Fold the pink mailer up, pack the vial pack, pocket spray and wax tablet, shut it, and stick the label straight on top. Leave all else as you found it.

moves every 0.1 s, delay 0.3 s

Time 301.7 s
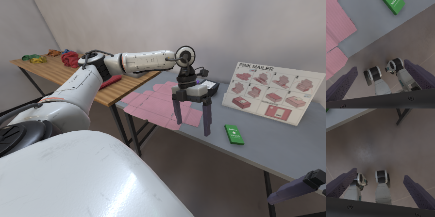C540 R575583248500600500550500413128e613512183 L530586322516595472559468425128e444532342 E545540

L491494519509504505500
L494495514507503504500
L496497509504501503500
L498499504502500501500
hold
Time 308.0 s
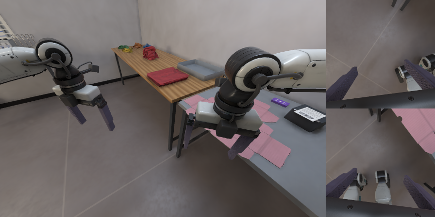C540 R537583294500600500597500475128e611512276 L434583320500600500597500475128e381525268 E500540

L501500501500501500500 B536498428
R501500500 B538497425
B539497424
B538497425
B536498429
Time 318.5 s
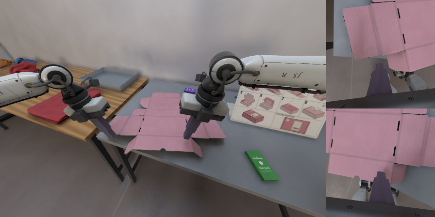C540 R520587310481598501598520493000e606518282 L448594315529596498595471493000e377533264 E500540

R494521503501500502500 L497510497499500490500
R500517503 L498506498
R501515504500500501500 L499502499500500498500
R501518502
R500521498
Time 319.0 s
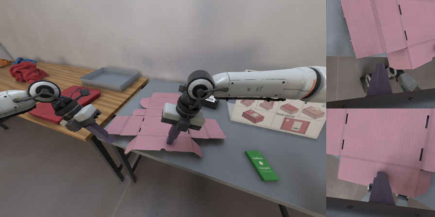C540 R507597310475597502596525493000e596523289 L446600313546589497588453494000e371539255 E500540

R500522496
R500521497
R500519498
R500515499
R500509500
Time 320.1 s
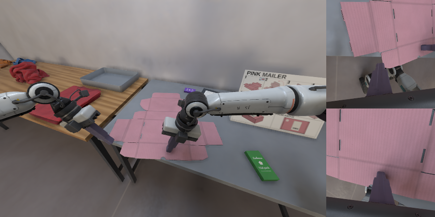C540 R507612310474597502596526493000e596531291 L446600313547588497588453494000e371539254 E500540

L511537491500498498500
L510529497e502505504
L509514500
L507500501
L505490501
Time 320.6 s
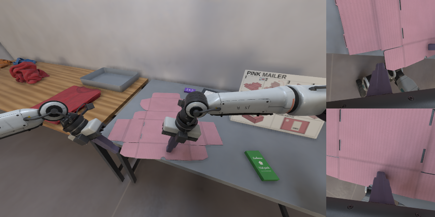C540 R507612310474597502596526493000e596531291 L451614309550587498587450496000e370543252 E500540

L504484501
L507481502
L510480504500500502500
L512481507500500506500
L513483507500500509500
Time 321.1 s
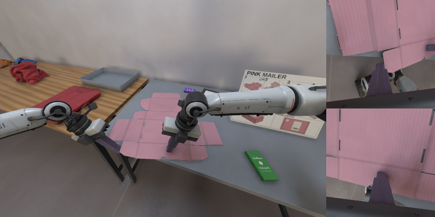C540 R507612310474597502596526493000e596531291 L453611309549587498587451496000e371542254 E500540

L515483507500500511500
L518484506500500512500
L525487505501500510500
L531490503500500505500e525488528
L532497501500500497500e515496516
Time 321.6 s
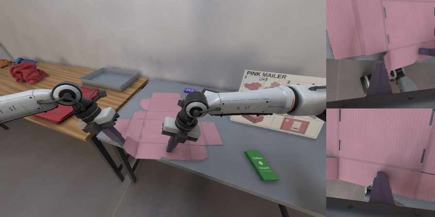C540 R507612310474597502596526493000e596531291 L462600312533594498594467496000e379536268 E500540

L530505500500500490500
L527513499499500487500
L524518499499500488500
L519522500500500490500
L513524500500500492500
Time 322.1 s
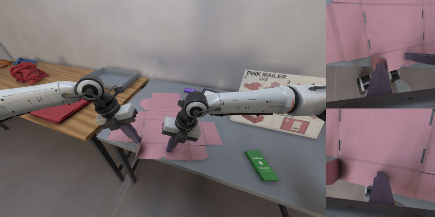C540 R507612310474597502596526493000e596531291 L477599313537593499593463496000e386535276 E500540

L506520500
L502515500
L501509501
L500508501499500500500
hold
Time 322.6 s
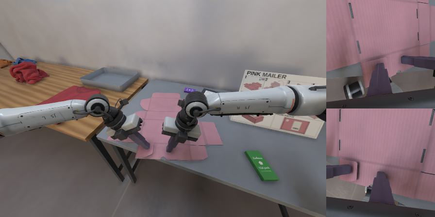C540 R507612310474597502596526493000e596531291 L484609312550587498587450496000e386544276 E500540

hold
R508490501499498497500e502489498
R519476502499497495500e507481494
R533479503500498494500e519485488
R546492501499499494500e525493484
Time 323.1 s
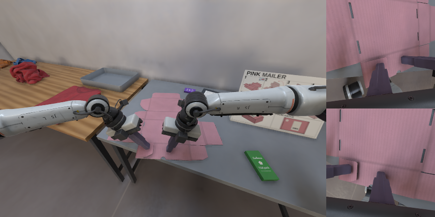C540 R507611310474597502596526494000e596531291 L484610313550586498586449497000e386544276 E500540

R552499500499500493500e528495481
R553500499499500493500e528497479
R552500500500500493500e527498478
R551502500500500493500e523499479
R544506500499501493500
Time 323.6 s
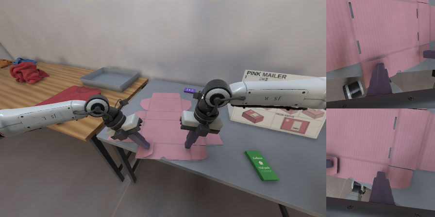C540 R530604311486599501599514496000e606524284 L484609312551586498586449497000e386544275 E500540

R533511500499502494500
R519520500500503495500
R507525501501504496500
R501517501
hold
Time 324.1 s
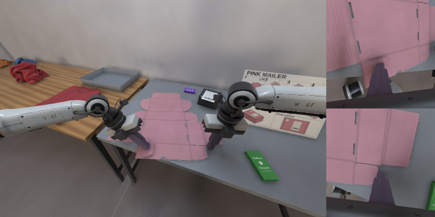C540 R553608310497600501600503494000e618525273 L484609312550586498586449497000e386544275 E500540

hold
R495503501
R491501501499500500500
R490498501493500501500
R495493501486500502500
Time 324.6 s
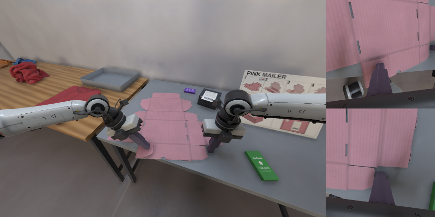C540 R553613310500600502600500491000e618527275 L484610313551586498586449497000e386544275 E500540

R494488502482499503500
R492485502482497502500
R490484502483495502500 L501508500
R488484502485494503500
R485486502491497506500e488499508
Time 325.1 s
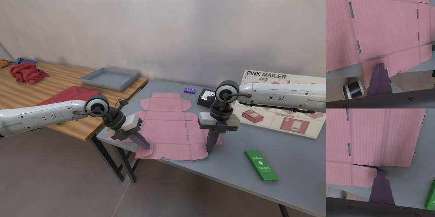C540 R551609310500598479600499492000e612527280 L484609313550586498586450497000e386544275 E500540

R483488502498501509500e501498499
R480490502501504512500e508501495
R477491502501505514500e509501494
R473492502502507514500e510502493
R469492502505509513500e512506492
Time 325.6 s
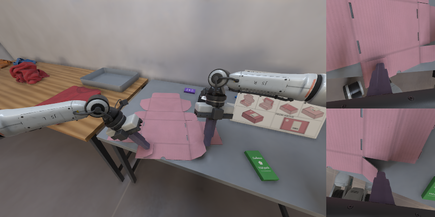C540 R546601311493592462600506497000e604527286 L484610313550586499586450497000e386544275 E500540

R468498502507507513500e513507491
R470506502508505513500e511507492
R473513502510504513500e511511492
R476518502511503511500
R481522501512502509500
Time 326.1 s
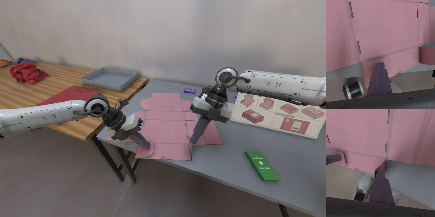C540 R530598311466590473594531487000e609529282 L484609313550586498586450497000e386544275 E500540

R487524500513501507500
R494518501513500504500
R498510501511500501500
R499505500506500500500
R500503500
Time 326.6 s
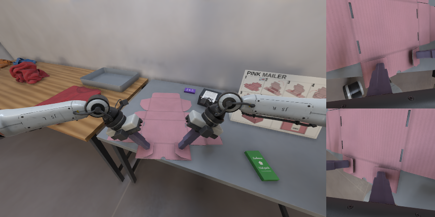C540 R519609312450587497587550494000e617536276 L484610313550586498586450497000e386544275 E500540

hold
hold
R505489500499500494500 L495491501500500506500
R512477499499500488500 L489476502500500512500
R521472499499500485500e496485503 L480470503501500515500e507471508
R529474498499500484500e496473500 L471472502501500516500e504471503
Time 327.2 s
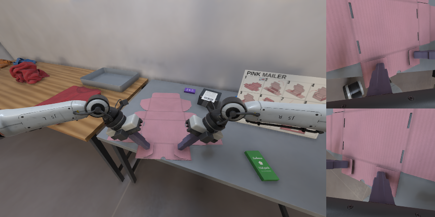C540 R519609312450586503586550497000e618536275 L484610313550586498586450497000e386544275 E500540

R533472500499500484500e496467498 L467471503501500516500
R533469504499500485500e495472498 L467469506500500515500
R530480519498500487500 L472480522500500513500
R526493536499500489500 L479493538500501510500
R522501545499500491500 L482501546500500509500
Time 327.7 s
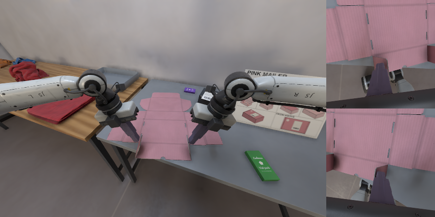C540 R533593311477597502597523496000e615521275 L470593314523597500597477496000e389528278 E500540

R521502546499500492500 L482502547501500508500
R521504545500500493500 L483504547501500507500
R520507545501500494500 L484508547501500506500
R518513545501500496500e477504516 L487514546501500505500
R515519544e477510516 L489519545
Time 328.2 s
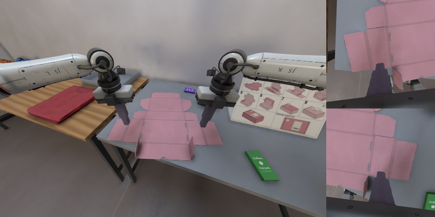C540 R545590329493600499600507496000e607519281 L460590333507600499600493496000e398526284 E500540

R513522544501500499500 L490522545
R512523540 L491522542
R507515525 L494515526
L498505509
R500500501 L500500502
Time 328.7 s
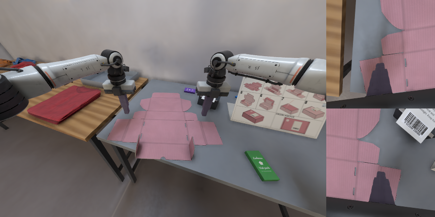C540 R555597354499600499600501496000e594524290 L452597357500600499600499496000e414530293 E500540

hold
hold
hold
hold
R499513501500499500500 L501514501500501500500
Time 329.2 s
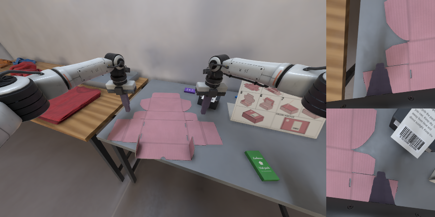C540 R556601360500600500600500496000e590527293 L451601364500600500600500496000e421533295 E500540

R498526502499498500500 L503527502499502500500
R497529502499497500500 L503529502498504500500
R497523501499496500500 L503522501499505500500
R493512499 L506512499
R490503500501499500500 L509503500501501500500
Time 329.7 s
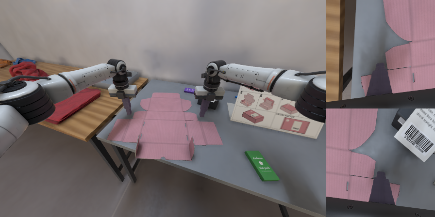C540 R556608360500600499600500498000e589530293 L452608364500600499600500494000e422536296 E500540

R493498501507500500500 L509498500507500499500
R497494501514500500500 L506494500514500499500
R495488500518501500500 L507488499518499497500e456487485
R493484499518502501500 L508485499517498497500e465485485
R493489499511501502500 L508489498511499497500e480492491
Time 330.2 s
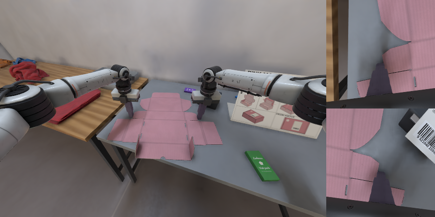C540 R554612360501600506600499500000e589532293 L454612365499600506600501491000e421538295 E500540

hold
R495499501
hold
R495499500501500501500 L505499500501500498500
R493494500507502501500e504493497 L508494499506498498500
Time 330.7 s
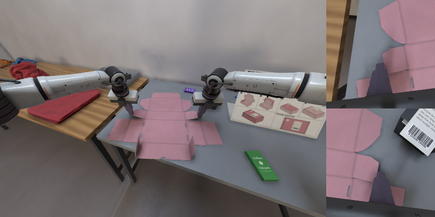C540 R553607360502597525600499498000e600527288 L455607365500597526600501494000e406533290 E500540

R489487500512505501500e506486494 L511488499511495498500
R485485500510503505500e508490493 L515486498509498495500
R483487500504498509500e509499494 L517488498503502491500
R480490500501495512500 L520490498500504488500
R476491500500494513500 L524492498499506487500
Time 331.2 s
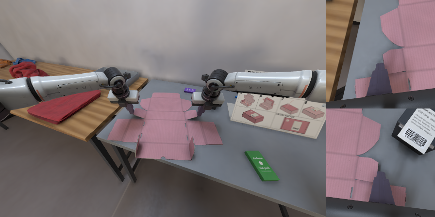C540 R551604361504593536600499492000e601524287 L456604365500593536600501499000e404531289 E500540

R471493501498493514500 L529494497497508487500
R469492503497492514500 L531492499496508486500
R469497502495493514500 L532497499494507486500
R469503502493494514500 L531504499491505487500
R472511502491496513500 L528511499489504488500
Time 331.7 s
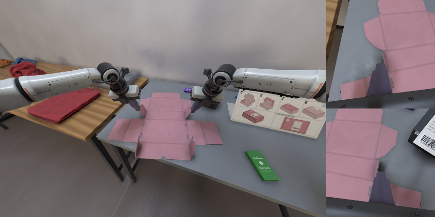C540 R539598361480591535598521502000e606525284 L468598364523591534597479489000e400532286 E500540

R475517502490497512500 L525517499489503489500
R480522501489498510500 L520522499488502491500
R487525501488499508500 L514524500487501493500
R494520501488500505500 L507519501488500496500
R498510500489501501500 L502510500489500500500
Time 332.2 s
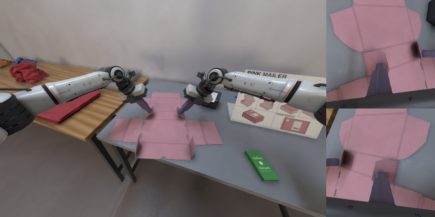C540 R524603362455588518589544505000e599535289 L484603363546588514589455488000e409541291 E500540

R504492500493501495500 L496493500494499506500
R510478500498500489500 L489479501499499512500
R520472499500500486500 L478472502501500515500
R527476498500500485500 L473475501501500515500
R521486500500500490500 L480486501501500510500
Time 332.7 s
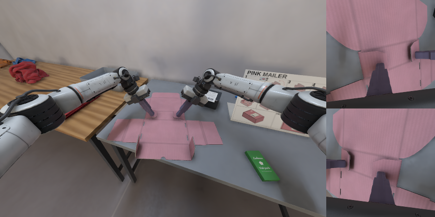C540 R523606362455589501589545496000e588540294 L485606363546589498589454496000e423544296 E500540

R508495500499500496500
hold
hold
hold
L500500500
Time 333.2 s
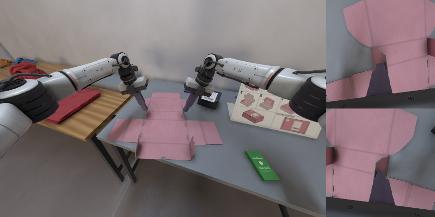C540 R531598361471596501596529496000e586531294 L476598364529596499596471496000e424535296 E500540

hold
R499501500
hold
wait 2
R516484498500500493500 L484484500500500507500
R533471495500500486500e502472496 L467471498500499514500
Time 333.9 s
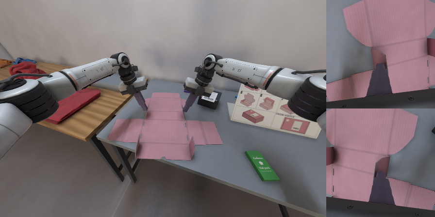C540 R531598361471596501596529496000e586531294 L476598364529596499595471496000e424535296 E500540

R542477487500500485500 L456477490501499515500
R547495479499500487500 L451495482500500513500
R548505475499500489500 L449505479500500511500e461490485
R546507472499500491500 L452508476500500509500e461493483
R541512470499500494500 L456512473500500505500
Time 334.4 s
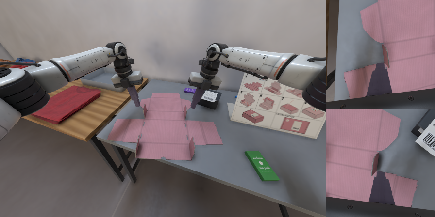C540 R546590357489599501599512496000e593522291 L461590361512599500599488496000e416527294 E500540

R538518469 L460518472499500502500
R536521468 L462522471499500501500
R532521469 L466520472
R519513481 L479512483
R506504493 L493505494
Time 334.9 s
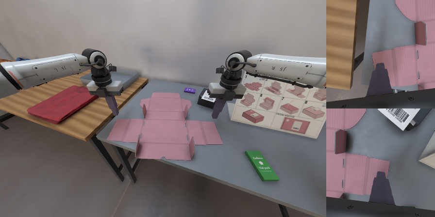C540 R567595343500600501600500496000e609522281 L439595348501600501600499496000e398527284 E500540

hold
hold
hold
hold
R500500501
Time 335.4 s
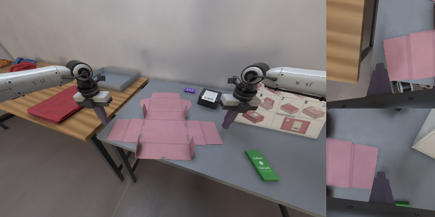C540 R576601334500600500600500496000e618524273 L429601340500600500600500496000e388529277 E500540

hold
hold
hold
R499513500500499500500e498502503 L500513500500501500500
R498526500500498500500e497506505 L500526499499502500500
R498528500499496500500 L501529500498503500500
